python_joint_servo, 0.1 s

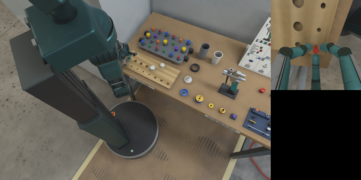R joints -76 -5 120 -37 -97 -121, 211 258 24, 0 0 -100, -99 -11 0, 23, tips 0 -20 153, 17 10 153, -17 10 152. Torso joints 680. Base. Camera 44 -425 981, 11 43 -90, 86 -49 -13
arm.servo_j([-1.331, -0.087, 2.088, -0.653, -1.694, -2.105])
arm.gripper.move(0.023)
arm.move_thumb(0.000, -0.020, 0.153)
arm.move_index(0.017, 0.010, 0.153)
arm.move_middle(-0.017, 0.010, 0.152)
torso.move(0.680)
base.move(0.000, 0.000, 0.000)

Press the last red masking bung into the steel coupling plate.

arm.servo_j([-1.332, -0.089, 2.086, -0.653, -1.689, -2.100])
